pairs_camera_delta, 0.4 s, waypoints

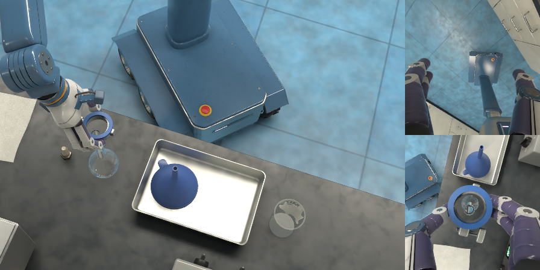R -217 -13 1143, 33 42 84, 0 89 -45, 51, tips 0 -38 145, 12 29 146, -12 30 147. L 499 -352 1184, -6 41 91, -89 40 -24, 126, tips 0 75 145, 12 -74 147, -12 -74 147. Camera 1295, 6 -41 -91

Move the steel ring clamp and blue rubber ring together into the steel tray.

R: position x=+145 y=+46 z=+6 rotation rx=-0.3 ry=+6.2 rz=+21.1 grip=-15 thumb thumb_x=+0 thumb_y=+14 thumb_z=-2 index index_x=+0 index_y=-10 index_z=-2 middle middle_x=+0 middle_y=-11 middle_z=-2 | L: position x=+1 y=+0 z=+0 rotation rx=-0.1 ry=+0.0 rz=+0.0
